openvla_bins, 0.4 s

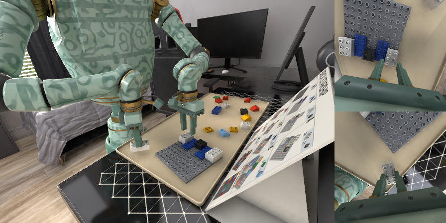R -98 100 550, 8 91 42, 17 40 -90, 24. L 78 66 602, 7 91 41, -62 -28 73, 35. Base. Camera 372, -7 -91 -42

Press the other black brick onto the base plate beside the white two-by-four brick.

188 117 114 125 90 112 3 181 102 155 125 99 114 110 128 128 128
